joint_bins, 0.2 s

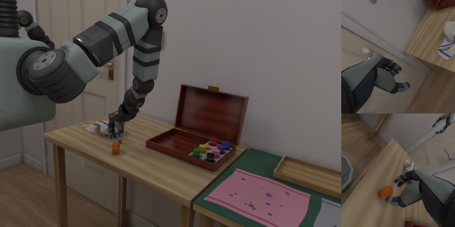R joints 131 14 8 129 -22 3 -83, 367 -87 63, 1 -1 -100, 22 97 -1, 40, tips 13 13 105, 20 66 105, 5 66 105, -8 34 55. L joints 155 84 50 116 74 -3 -69, 439 381 230, 0 0 -100, -98 20 0, 36, tips 13 -15 104, 18 -64 106, 4 -64 105, -10 -64 102. Torso joints 691. Base. Camera -275 -797 470, 77 56 -30, 61 -79 8

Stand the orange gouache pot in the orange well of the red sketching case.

120 128 128 127 127 133 124 111 128 131 128 128 125 128 129 125 128 128 128 128 128 128 128 128 128 128 128 113 128 128 128 128 128 128 128 128 128 128 128 128 128 128 128 128
